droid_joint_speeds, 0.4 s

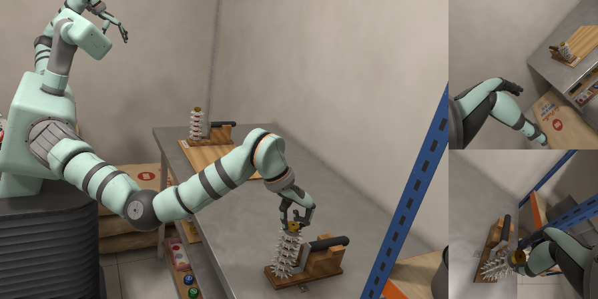R joints 62 67 16 66 74 -117 49, 599 -606 163, 0 0 -100, 86 -51 0, 10, tips 7 23 104, 19 55 105, 5 37 59. L joints -61 95 134 100 158 -134 67, 330 453 374, 0 0 -100, -100 0 0, 81, tips 13 10 103, 18 -89 104, 3 -89 105. Torso joints 117. Base. Camera 175 -1086 619, 39 82 -43, 92 -38 11

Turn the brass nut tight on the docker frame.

[0.00, 0.00, 0.00, 0.00, 0.00, 0.00, 0.00, 0.84, -0.001, -0.034, 0.007, -0.010, 0.034, 0.007, 0.000, 0.000, 0.000, 0.00, 0.00, 0.00, 0.00, 0.00, 0.00, 0.00, 0.00, 0.000, 0.000, 0.000, 0.000, 0.000, 0.000, 0.000, 0.000, 0.000, 0.000, 0.000, 0.000, 0.000]
